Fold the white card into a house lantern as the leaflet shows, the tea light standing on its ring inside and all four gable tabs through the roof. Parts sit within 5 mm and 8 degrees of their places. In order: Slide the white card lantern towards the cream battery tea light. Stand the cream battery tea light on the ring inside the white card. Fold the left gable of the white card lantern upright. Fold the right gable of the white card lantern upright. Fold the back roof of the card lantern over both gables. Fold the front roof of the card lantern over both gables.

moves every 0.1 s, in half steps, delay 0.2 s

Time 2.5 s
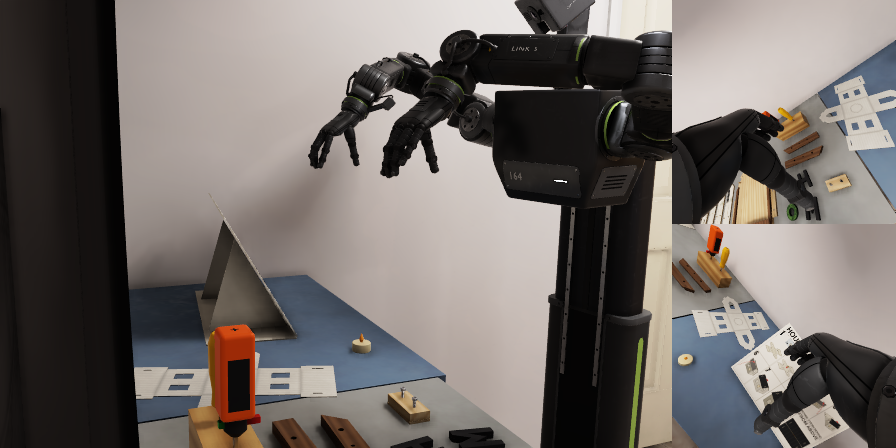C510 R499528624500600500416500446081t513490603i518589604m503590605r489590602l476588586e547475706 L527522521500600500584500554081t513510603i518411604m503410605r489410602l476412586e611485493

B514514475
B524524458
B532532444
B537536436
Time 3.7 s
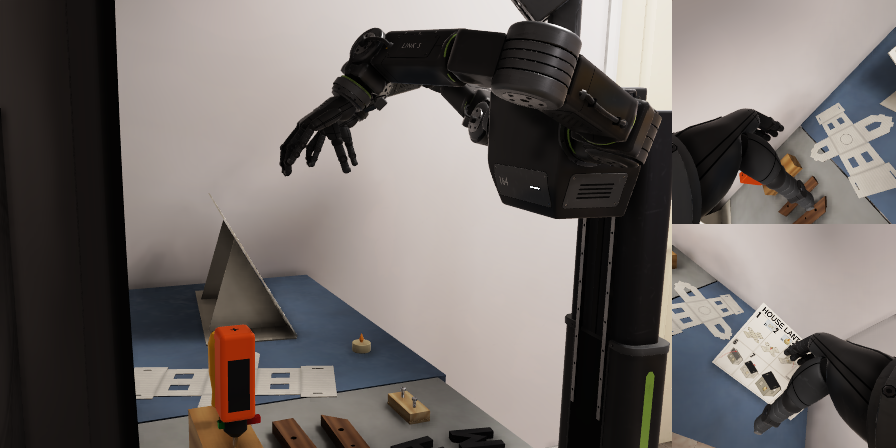C510 R496529630500600500403500476081t513490603i518589604m503590605r489590602l476588586e570475693 L489523523501600500597499524081t513510603i518411604m503410605r489410602l476412586e560484470

hold
hold
hold
hold
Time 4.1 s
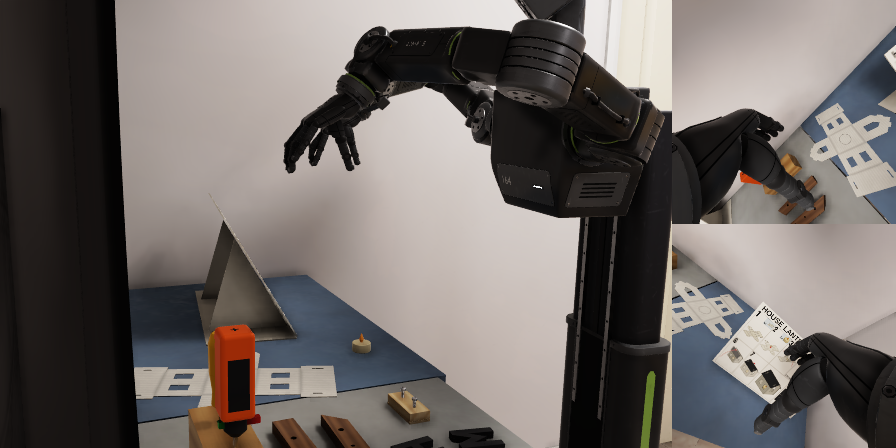C510 R497528631500600500403500476081t513490603i518589604m503590605r489590602l476588586e570475692 L490522524500600500597500524081t513510603i518411604m503410605r489410602l476412586e560484470

hold
hold
hold
hold
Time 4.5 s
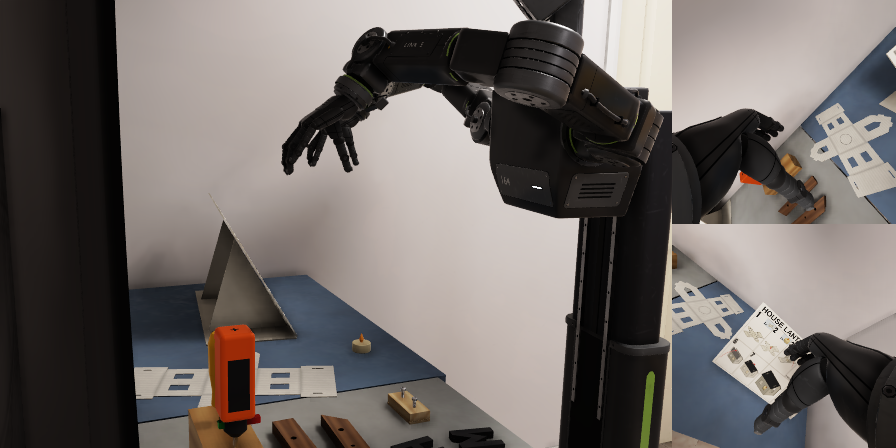C510 R497528630500600500403500476081t513490603i518589604m503590605r489590602l476588586e570475692 L489522524500600500597500524081t513510603i518411604m503410605r489410602l476412586e560484470

hold
hold
R504500501
R505504505498502500500
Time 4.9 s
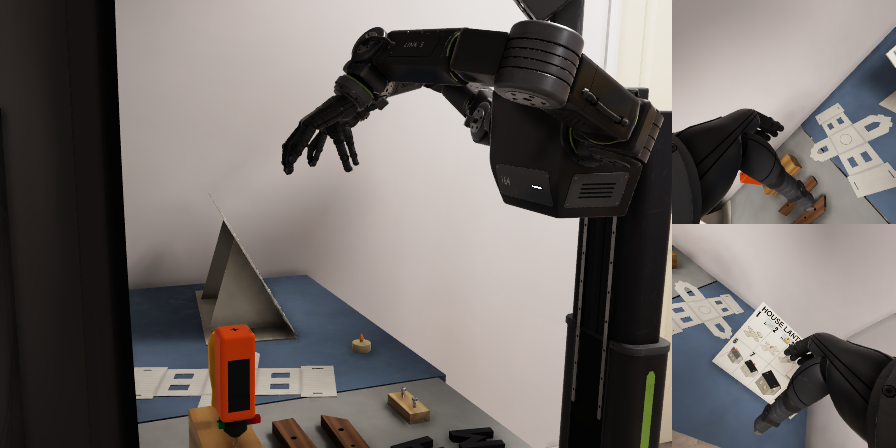C510 R497528631500600500403500476081t513490603i518589604m503590605r489590602l476588586e570475692 L489522524500600500597500524081t513510603i518411604m503410605r489410602l476412586e560485470

R507514513496502499500e501532512
R508528517491504496500e504558524
R509544512488502495500e497588530
R512560497485496491500e486610528
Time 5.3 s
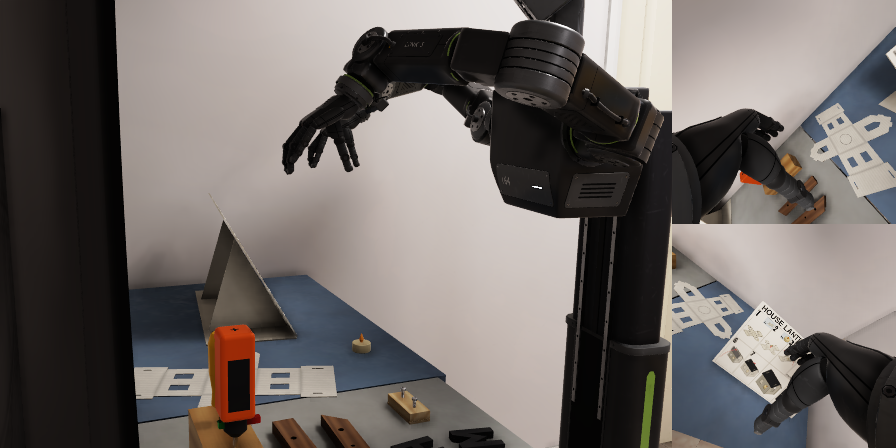C510 R497529631500600499403500477081t513490603i518589604m503590605r489590602l476588586e571477693 L489522524500600500597500524081t513510603i518411604m503410605r489410602l476412586e560484470

R514572472485488491500e467626518
R514576439487478491500e444632506
R516572407492468492500e423632490
R519562384499460494500e404622470
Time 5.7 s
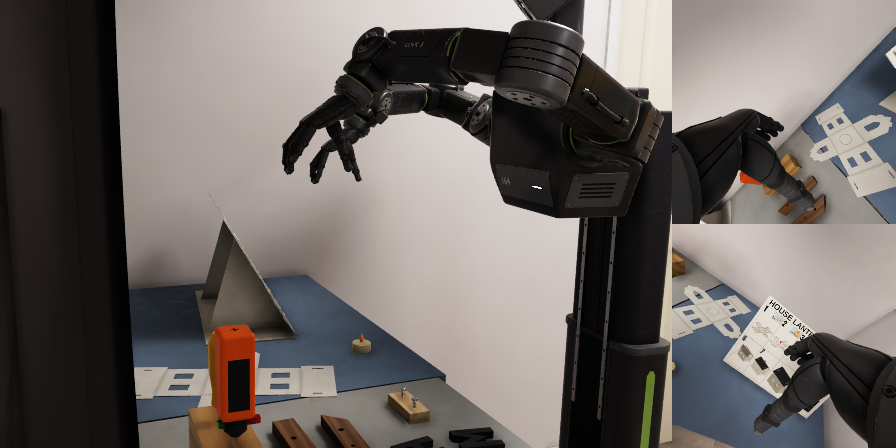C510 R499540631505599490403502475081t513490603i518589604m503590605r489590602l476588586e570492698 L489522524500600500597500524081t513510603i518411604m503410605r489410602l476412586e560485470

R523548377504456499500e399586457
R524534381509456504500e398558445
R524522397512458507500e411530450
R522514421512466507500e426512452
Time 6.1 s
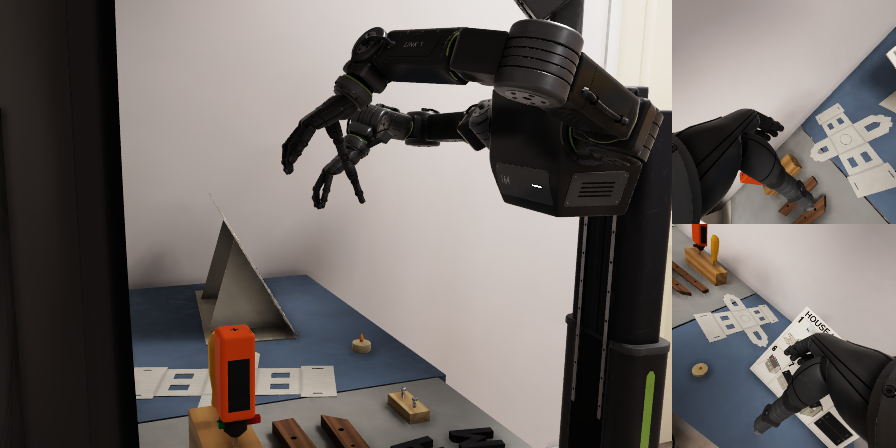C510 R501550613510599491411505455081t513490603i518589604m503590605r489590602l476588586e557512695 L489522524500600500597500524081t513510603i518411604m503410605r489410602l476412586e560484470

R516508449510476506500
R510504473
hold
hold
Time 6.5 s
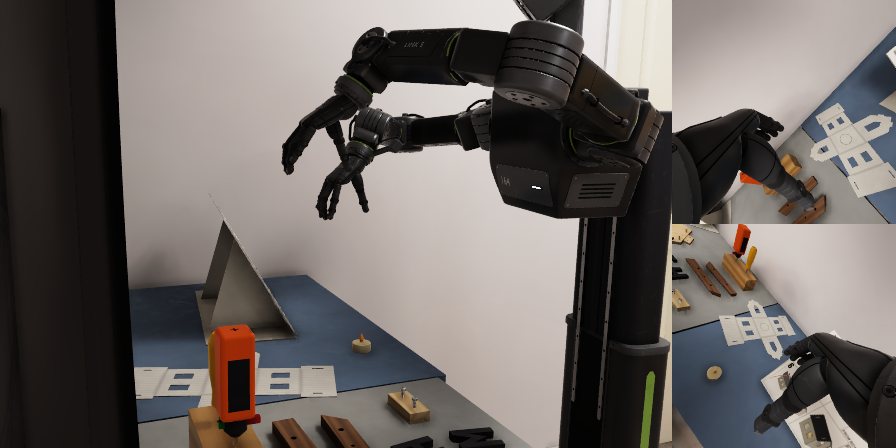C510 R504552602508600498420506440081t513490603i518589604m503590605r489590602l476588586e544515688 L489522524500600500597500524081t513510603i518411604m503410605r489410602l476412586e560484470

R504498499
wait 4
R504498499
hold
hold
R504498499
hold
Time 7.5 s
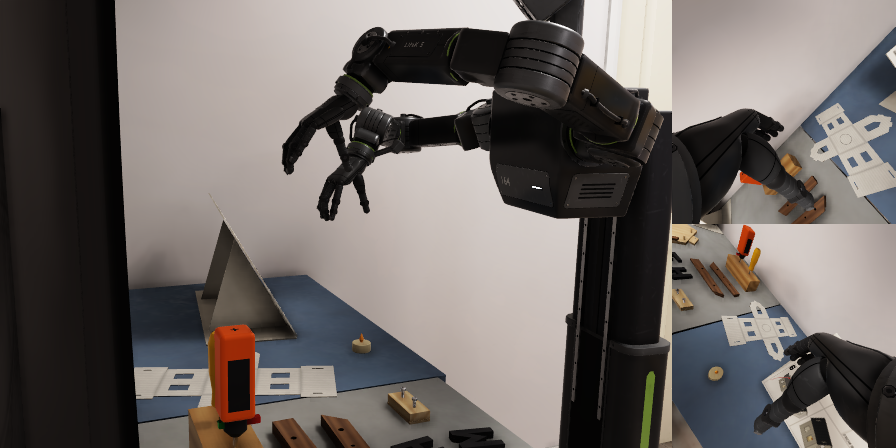C510 R504553600508600499421506439081t513490603i518589604m503590605r489590602l476588586e543515687 L489522524500600500597500524081t513510603i518411604m503410605r489410602l476412586e560485470

hold
R506518490t500505501i500495501m500495500r500495500l500497502 L489532505491512504500e493500506
R510538481500498502500t500510501i500490501m500489500r500489500l500492504 L474568511483526508500
R512554472t500511501i500488501m500488500r500488500l500491504 L463596517476536512500
R511560470t500506500i500495500m500490500r500490500l501492504 L457606519474540512500
R511562470500498502500t500505500i500496500m500495500r500495500l500499501 L457608519474542512500
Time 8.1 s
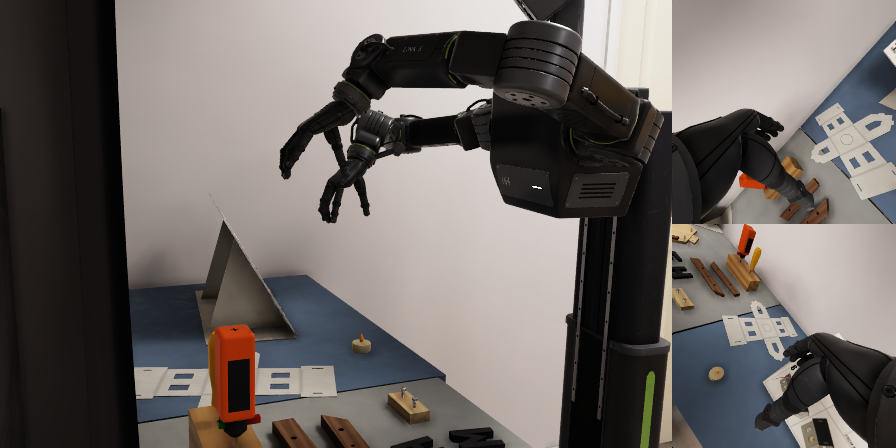C510 R505554600507600499421506439081t513492604i518586605m503587605r490587602l476586587e542516686 L488524524499600498598501521081t513510603i518411604m503410605r489410602l476412586e560485471

R514562472501496504500t500504500m500499500l500498501 L457610519474542512500
R516562471t501518500i500491500m500496500 L460610520475544514500e470552522
R516562471499498504500t500501500i500501500m500499500 L459608518473544515500
R513562470499498504500t500511500i500495500m500496500 L459610518473544515500
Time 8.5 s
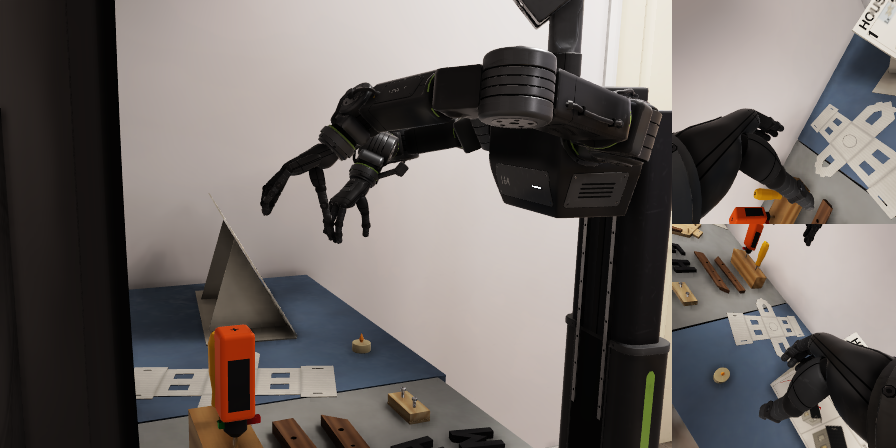C510 R506565595506600500422505437061t513502604i518576606m503576605r490576602l476579590e540521683 L480543527490598483599509496081t513510603i518411604m503410605r489410602l476412586e554493473

R513562470t499493500i500502500m500501500 L459610518473542515500
R511560470 L457610519475542514500
R512562472500498502500 L459610518475542514500e473564540
R514560472501496504500e491536473 L459610516475542514500e473562540
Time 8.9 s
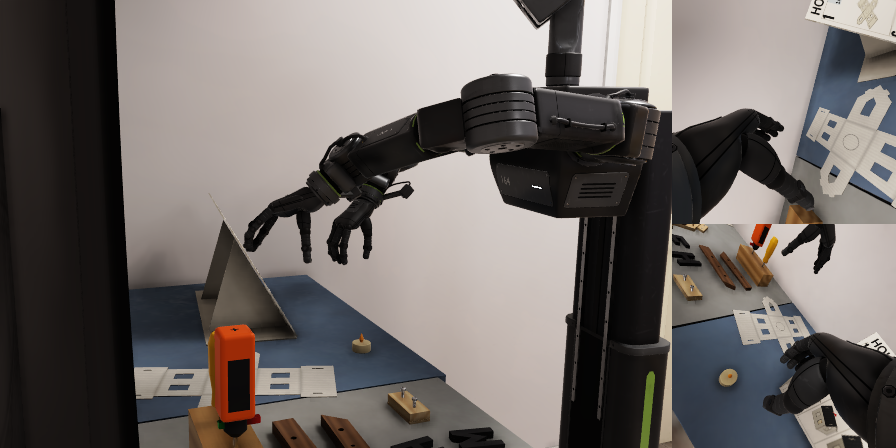C510 R508575590504600500423503436049t513511605i518572606m503573605r490576602l477576591e538528680 L472561530478594473594514470081t513510603i518411604m503410605r489410602l476412586e550502478

R514562472 L459610516473542515500
R514560472499496504500 L459608516473542515500
R513562470 L459610516473542515500
R513562470499498504500 L459610516472544513500
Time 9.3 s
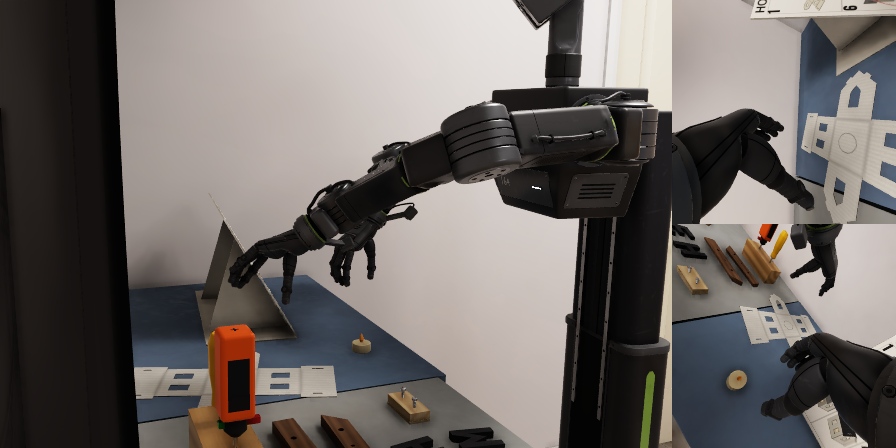C510 R509585586503600501424503435057t512505605i518574606m503575605r490576602l477576591e536534675 L464579532464587466584515448081t513510603i518411604m503410605r489410602l476412586e546511484

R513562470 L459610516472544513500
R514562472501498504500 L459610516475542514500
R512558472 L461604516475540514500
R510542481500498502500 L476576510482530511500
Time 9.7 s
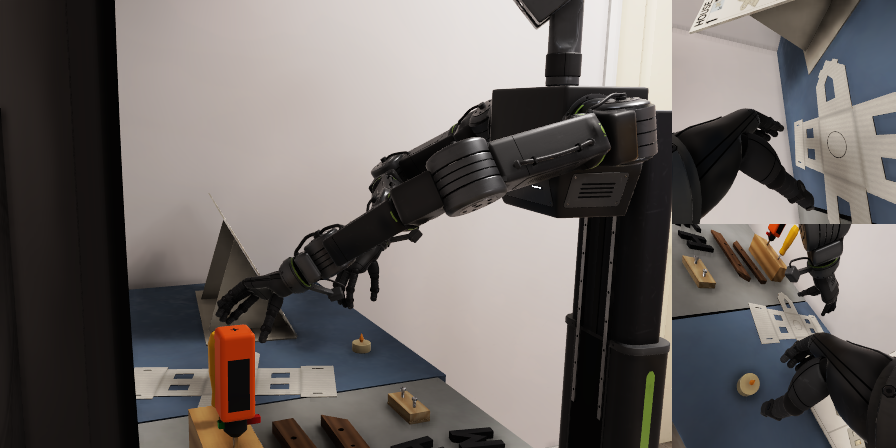C510 R511594581502600500425501434057t512504605i518574606m503575605r490576602l477576591e536541671 L458594535451580464570511430081t513510603i518411604m503410605r489410602l476412586e543524493

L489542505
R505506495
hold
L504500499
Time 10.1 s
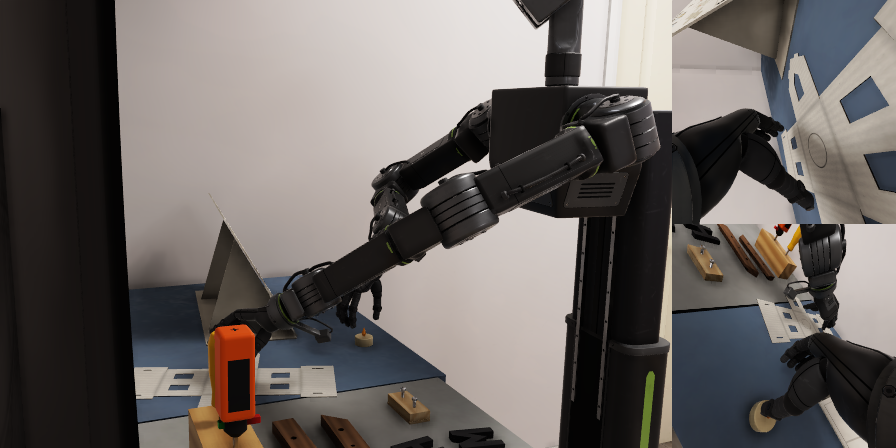C510 R512603577500600501425501433057t512504605i518574606m503575605r490576602l477576591e537546667 L451610537439571466553505415081t513510603i518411604m503410605r489410602l476412586e544537503

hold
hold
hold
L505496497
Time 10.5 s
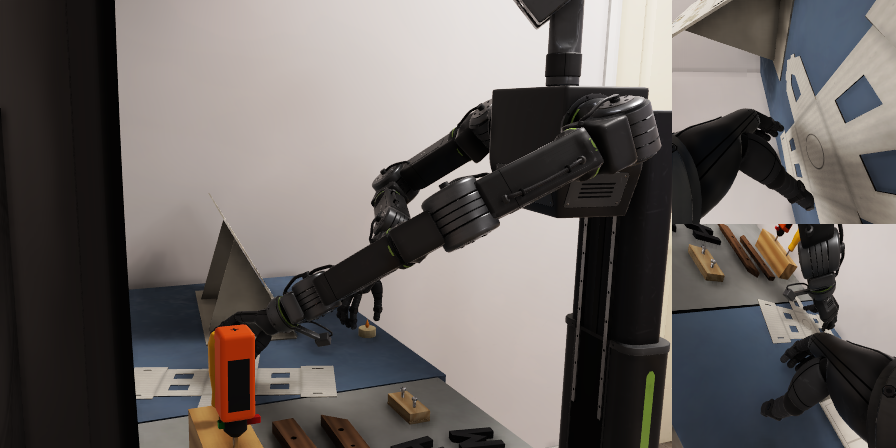C510 R512604577500600501425501433057t512504605i518574606m503575605r490576602l477576591e537546667 L451610538438571466552505415081t513510603i518411604m503410605r489410602l476412586e545538504

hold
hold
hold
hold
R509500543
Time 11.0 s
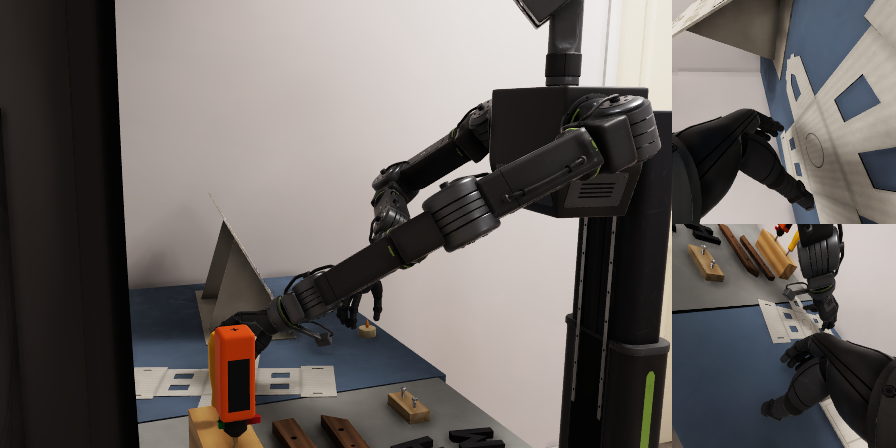C510 R512604577500600501425501433057t512504605i518574606m503575605r490576602l477576591e537546667 L451610537438571466552505415081t513510603i518411604m503410605r489410602l476412586e545538503

R518500588e537454575
R524500624e556432602
R526498630
R519498596
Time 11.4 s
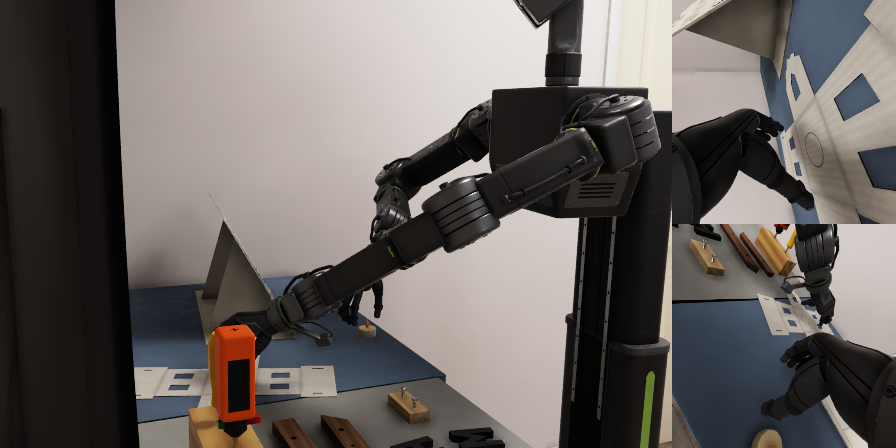C510 R513604585500600501425501433057t512504605i518574606m503575605r490576602l477576591e539544672 L451610537438571466552505415081t513510603i518411604m503410605r489410602l476412586e545538503

R513498552
hold
hold
R502500500500500500500
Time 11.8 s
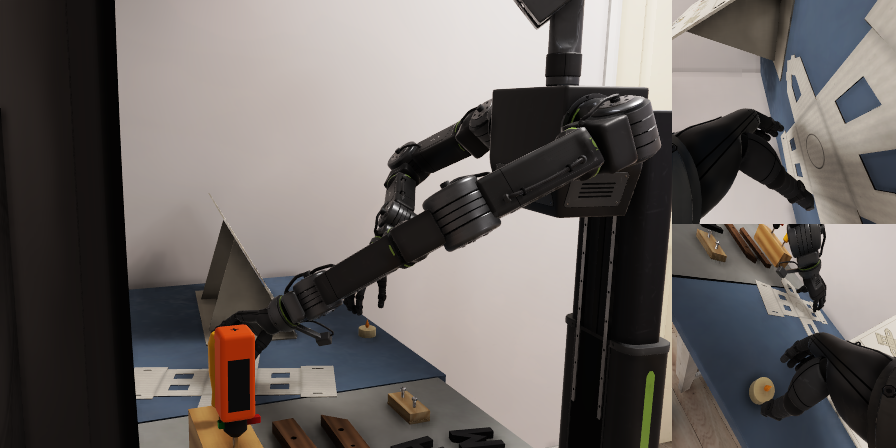C510 R516604600500600500425500433057t512504605i518574606m503575605r490576602l477576591e548534685 L451610538438571466552505415081t513510603i518411604m503410605r489410602l476412586e545538503

hold
hold
hold
R501528498t501503500i500497500m500496500r500496500l500497500 L502518500
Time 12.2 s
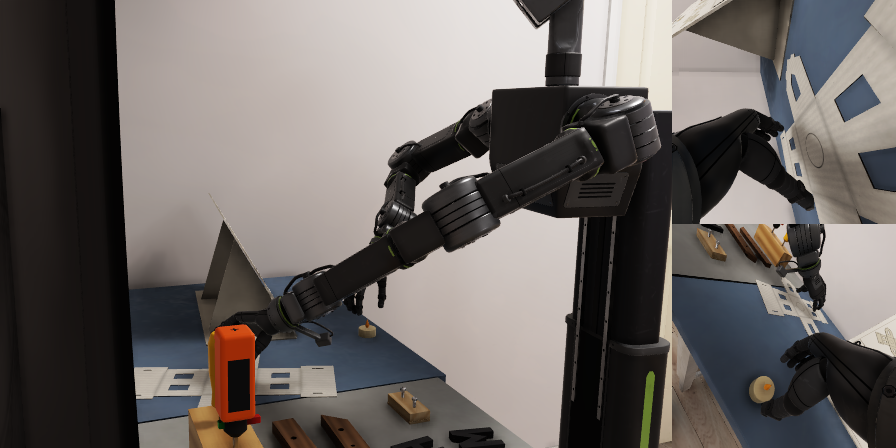C510 R516604600500600500425500433057t512504605i518574606m503575605r490576602l477576591e548533685 L451610537438571466552505415081t513510603i518411604m503410605r489410602l476412586e545538503

R501556498 L500538500
R503572497r500496500l500498500 L502546500
R502566500t500503500m500499500 L504540501
R504544499t500513499i500494500m500497500 L506524499
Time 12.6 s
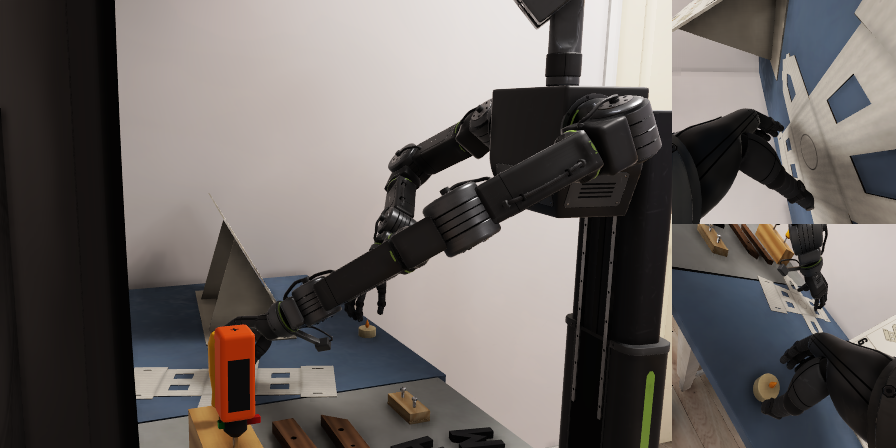C510 R516609600500600500425500433052t513507605i518572606m503571605r490572602l477571593e548535684 L451614537438571466552505415081t513510603i518411604m503410605r489410602l476412586e545540505

Rt500500499i500500499m500499500
Rt500509499i500495500m500497500 L503502497
R501502498t500494500i500503500m500501500
Ri500502500 Lt502500500
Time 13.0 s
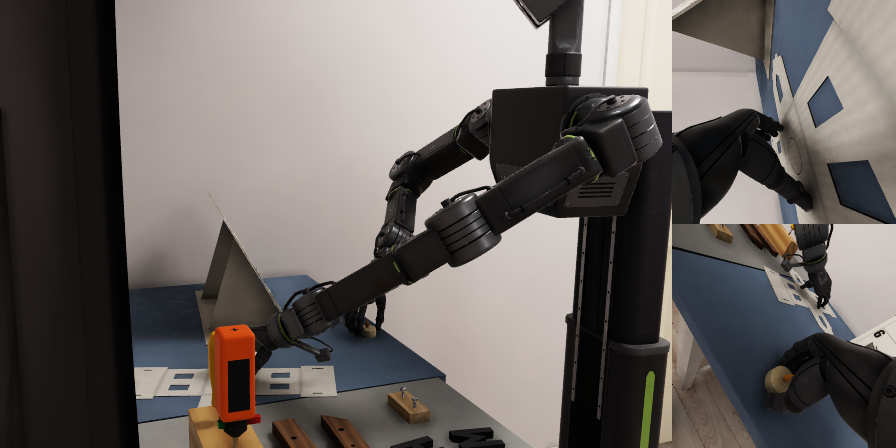C510 R517616600500600500425500433044t513513604i518569605m503569605r490571602l478570593e549540682 L451618538438571466552505415081t511510603i517411604m503410605r489410602l476412586e547545509

Lt503500500
Rt500503500i500497500m500497500r500497500 L506500499500500500500
Rt500505500i500490500m500491500r500492500l499497499 L530502505
Ri500490500m500490500r500490500l499494499 L556504511t504500500e510494442
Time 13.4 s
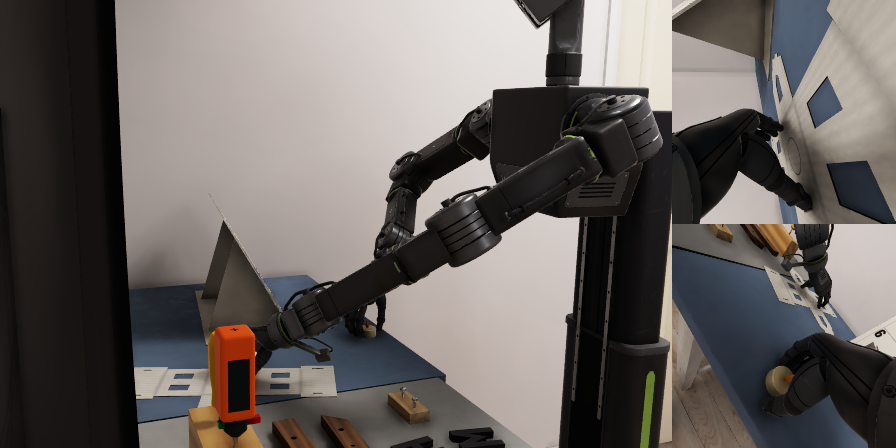C510 R516616600500600500425500433049t513509604i518570605m503570605r490571602l478570593e549540682 L451618538438571466553505415081t511511603i517411604m503410605r489410602l476412586e547545510

Rt500504500i500495500m500495500r500495500 L580504515500498500500e517494426
Rt500504500i500497500m500497500r500496500l500495499 L591504517t506500500i502501500e522496429
Rt500504500 L595502520t507500501e524500439
R502498500t499500500i500499500m500499500r500497500l500497500 L595502520t508500501e526504446
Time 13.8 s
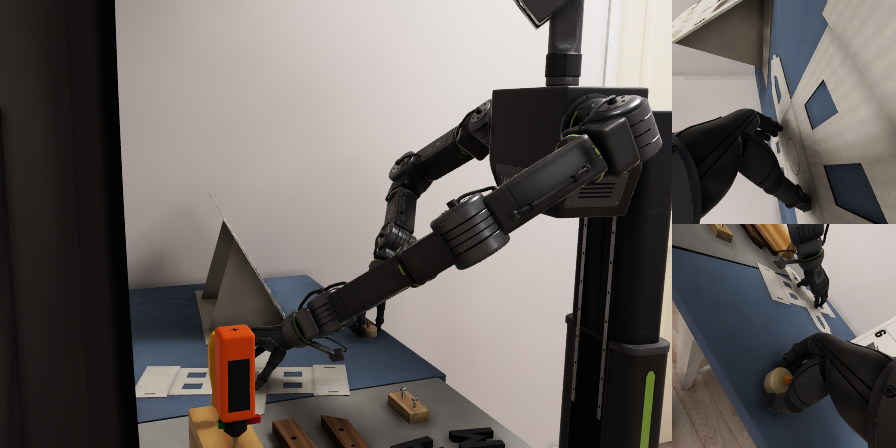C510 R516617600500600500425500433035t513514604i518561605m503561605r490562602l477565592e549540682 L457618539438570465553505415081t509510603i516410604m503410605r489410602l476412586e548544502

Rt500505499i500497499m500498499r500494500l500495500 L594504522i503501501e526506455
Rt501511498i500494499m500496499 L594504522502498500500t508499500i503502501e525510461
Rt501515497i500493498m500495498 L593504527i503502501
R502494500 L592504529t509500500
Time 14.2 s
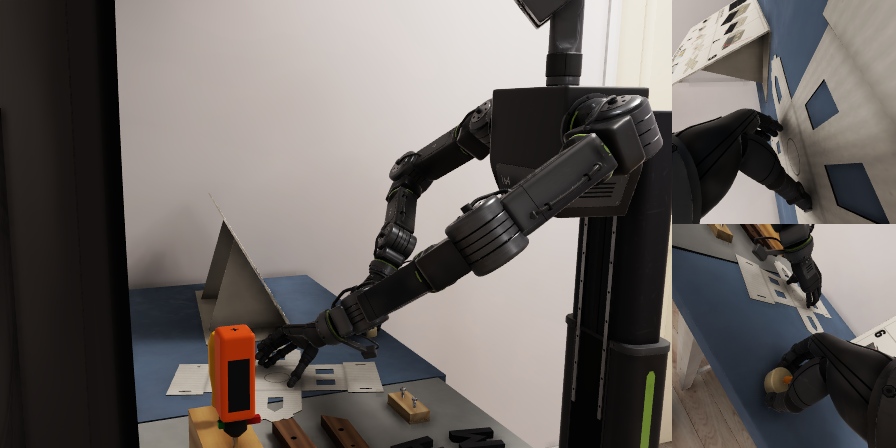C510 R516616600500600500425500433032t513515604i518560605m503561605r490558602l477559592e549540682 L473618543438570465553505415081t510510603i517410604m503410605r489410602l476412586e552544493

R502470500t501514497i499491498m500493498r500498500l500498500 L591504535
R502446500 L588504538500498498500t510499501
R501446498l500498500 L587504543t511498501e516522500
R501462498 L585504545e514522507
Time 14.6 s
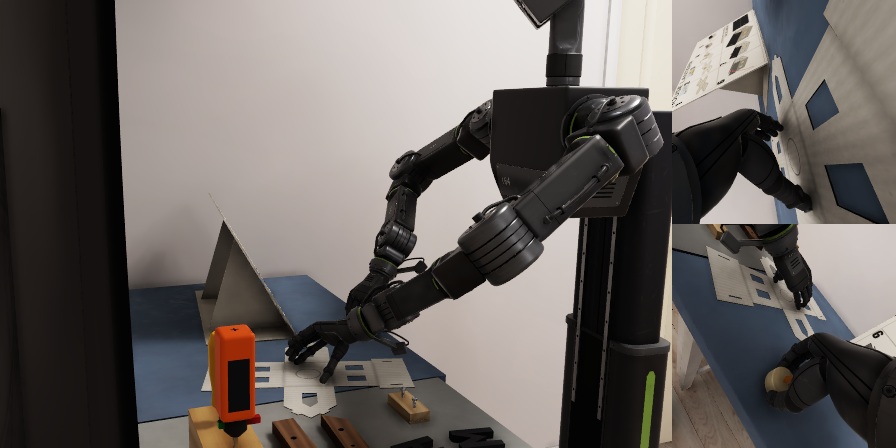C510 R516614600500600500425500433030t513517604i518559605m503561605r490555602l477557592e549540682 L487618548438570465554505416081t511511603i518411604m503410605r489410602l476412586e556546488

R501480498 L584504547502498500500t511497500e513526511
R500488500 L582506550e513528518
R502490500t501513498i500493499m501494499 L583506552t511496500
R502490500m501495499 L580504548500498500500t511495501i502503500
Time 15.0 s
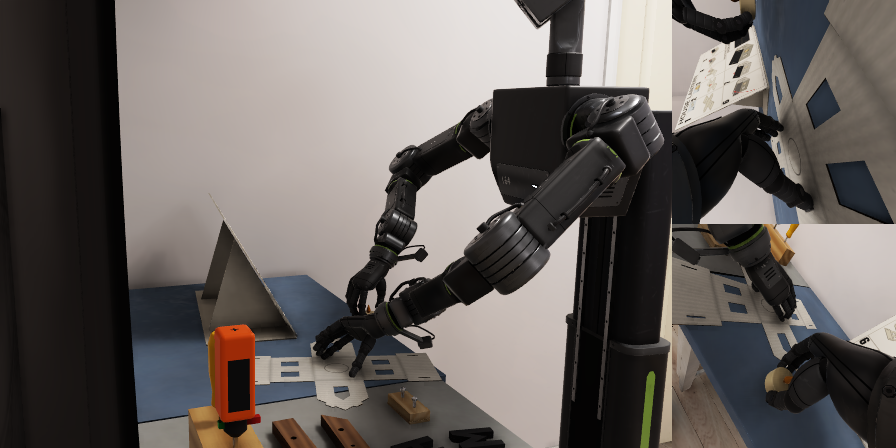C510 R516608600500600500425500433030t513517604i517559605m503560605r490554602l477555592e549536684 L500618555439570464555505416081t511511603i518411604m503410605r489410602l476412586e558549488

R502490500t500512498 L560494535t509496501i502504501
R500492492500498500500t500510498i500494499m500496499 L540480519502500500500t510496501
R496494458500492500500t500507499i500496499 L538464503505510503500t503496501i502505502
R492496417500484500500t500505499i500497499m500497499e452534446 L551454492508520506500t502498500i500500501e512476450
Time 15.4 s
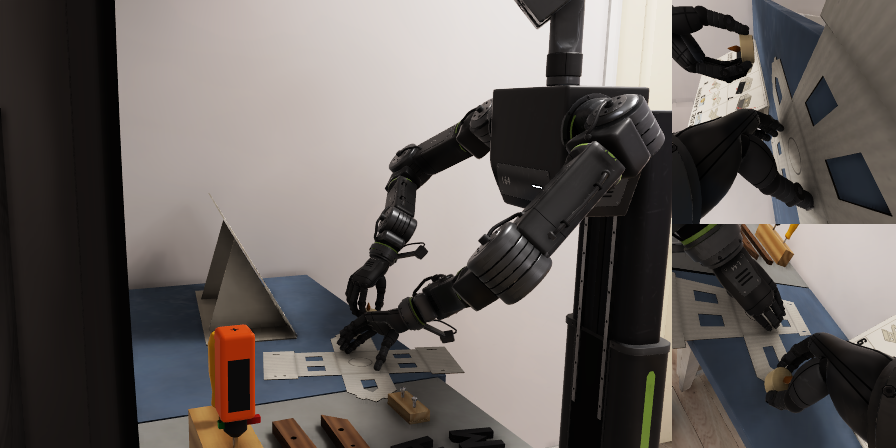C510 R516607600500600500425500433030t513517605i518559605m504561605r490554602l477555592e549535684 L511617562439570463555504417081t514510603i519412604m503410605r489410602l476412586e560554491

R488496385500478500500t500504499i500498499e435544421 L570466485511530510500t497502501i498497500
R485496372500476502500t500503499e430544408 L585484479515538511500t496503500i498496499
R485498370500476502500t500506499 L594502479515542511500t496503500
R486506374500478500500t500511498i500495499m500496499 L592508482515542511500
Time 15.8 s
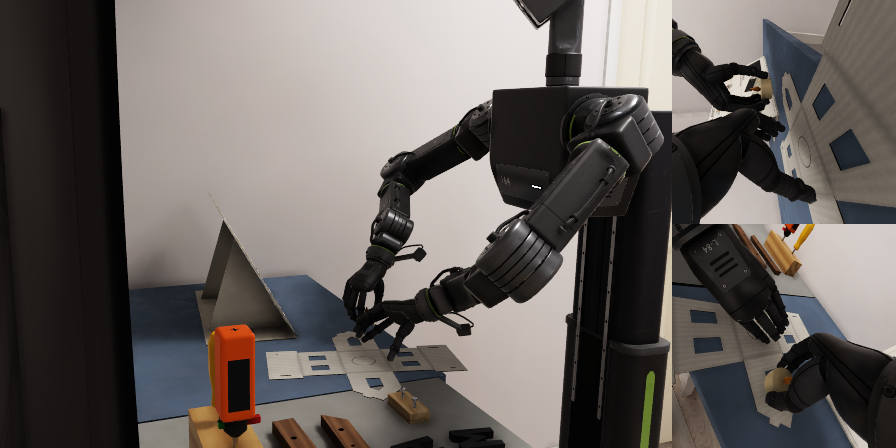C510 R514606588501600500431500427031t513516604i518559605m503561605r490554602l477555592e543540678 L519612562433570474545510411081t517508604i519412605m503410605r489410602l476412586e562552485

R487522382500484500500t501516497i499493499m500495499 L569508487510530508500
R489536398498490500500
R493532430i499492498m500494498 L518504498
R497520464t501513497i500492498r500499500
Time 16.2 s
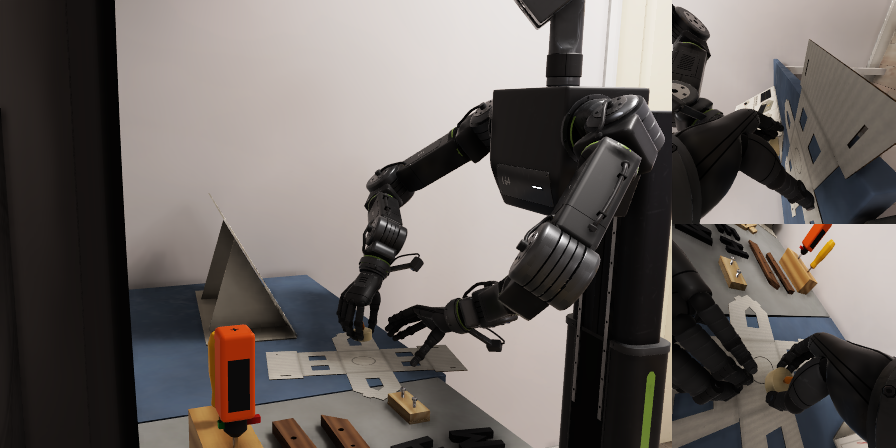C510 R512608567501600501440501420030t513517604i518559605m503561605r490554602l477555592e533547661 L532612559426567493526519405081t513510603i518411604m503410605r489410602l476412586e571551474

Rt501511498i500493498
Rt500510498i500494499m501495499
Ri500495499 L502498501
hold
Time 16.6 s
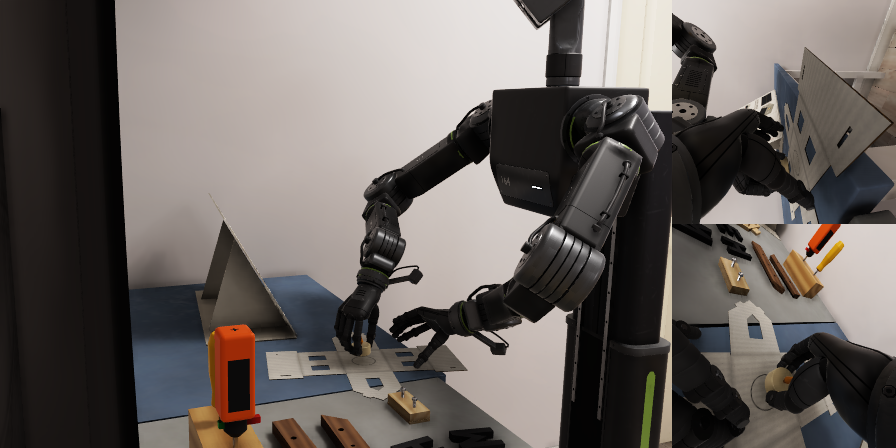C510 R511612561500600500441500419030t513517604i518558605m503560605r490553602l477555592e531551653 L533613559426567495524519405081t513510603i518411604m503410605r489410602l476412586e572551473

hold
Rt500509499
R500500502 L500500502
hold
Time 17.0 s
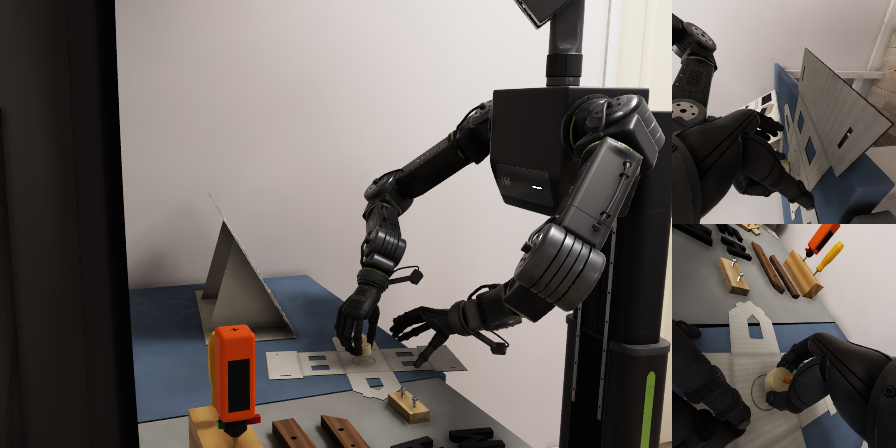C510 R511612561500600500441500419030t513517604i518559605m504561606r490553602l477555592e531551653 L533613559426567495524519405081t513510603i518411604m503410605r489410602l476412586e572551473

Rt501509499i499496500
Rt501508499m500496499
Rt500507499i499497500
Rt500505499i500498499m500497499
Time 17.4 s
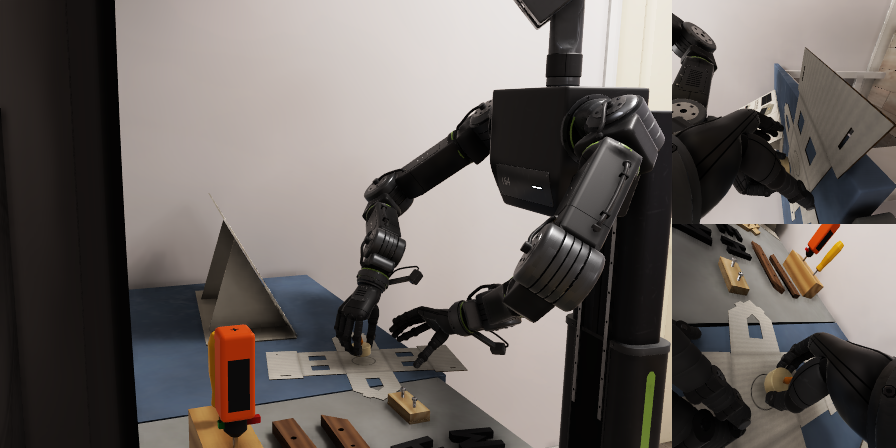C510 R511612561500600500441500419031t513516605i518558605m504560606r490553602l477555592e531551653 L533613559426567495524519405081t513510603i518411604m503410605r489410602l476412586e572551473

Rt500504499
R505504503t500503499i500499499 L501498504496502501500t500496501i500505501m500505500r500505500l500503502
R510514506t500504500i500498500 L500498508488506501500
R510522506t500509499i500496500m500496499 L499500515480510503500i500505501m500505500r500505500l500503502
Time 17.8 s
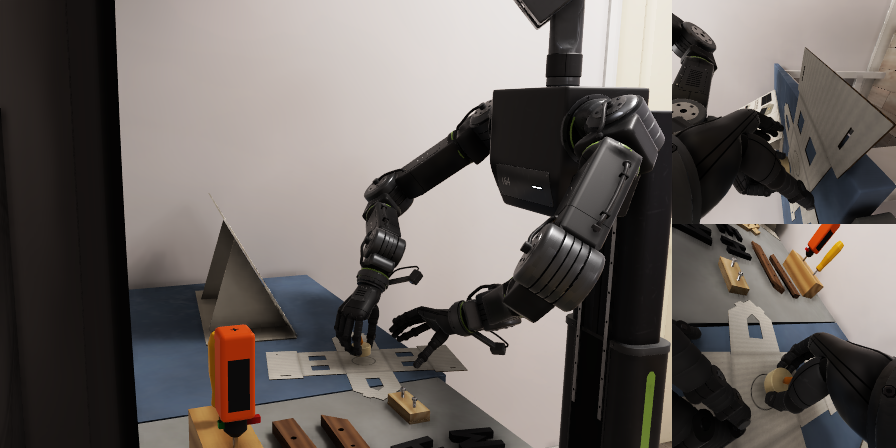C510 R511612561500600500441500419031t513515604i518559605m503560605r490553602l477555592e531551653 L533613559426567495524519405081t513510603i518411604m503410605r489410602l476412586e572551473

R507524504t501514498i500494499m500495499 L498500517476510504500t500495500i500504500m500505500r500505500l500504502
R505518503 L498500515478510503500t500495501i500502500m500501500
Rt500510498i499496499m500496499 Lt500490501i500504500m500502500
Rt500507499i499497499 Lt499499500i500501500
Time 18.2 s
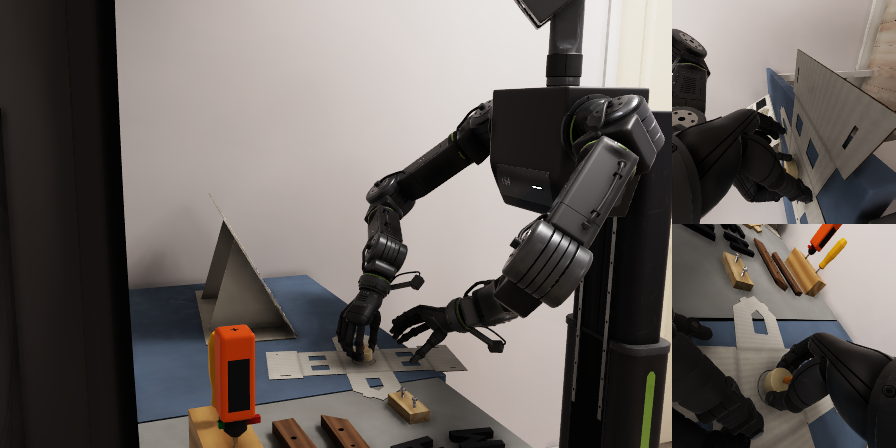C510 R512615562500600500441500419030t513516605i518558606m503560606r490553602l477555592e532552653 L532613561424565491519510402074t513504605i518418606m503417605r490417602l476417588e569550476

Rt500505499m501497499 Lt500495500i500503500m500502500
Rt500504499i500498499 Lt500503499i500499500l500499500
Rt499504499 Li500499500l501500500
Rt500503500i500499500
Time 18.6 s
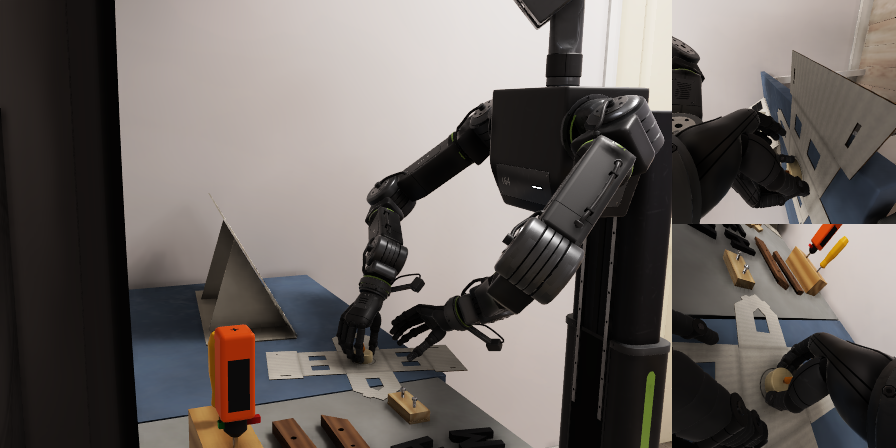C510 R512616562500600500441500419031t513516605i517559605m503560606r490553602l477555592e533553653 L532613562424564490517505402068t513500605i518420605m503418605r490419602l476418589e567550477

Rt500502500m500499500 Ll500501500
Rt501500500i500501500m500501500r500501500l500501500
Rt500499500i500501500m500502500r500502500l500502500
Rt500498500i500502500m500502500r500503500l500503500
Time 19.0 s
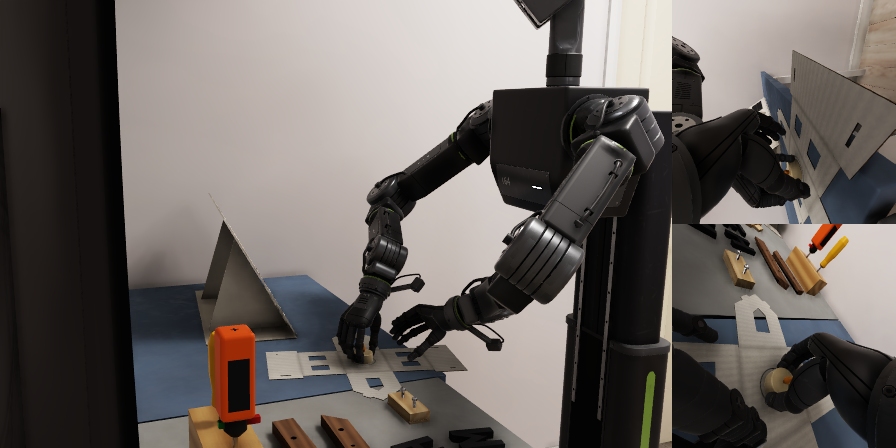C510 R512616562500600500441500419032t513515605i518559605m504560606r490553602l477555592e533553653 L532613562424564490517505402070t513502604i518419605m503419605r490419602l477419589e567549477

Rt500498500i500503500m500503500r500503500l500503500
Rt500495500i500507500m500506500r500507500l500507500
Rt500496500i500507500r500511500l500512500
Rt500498500r500511500
hold
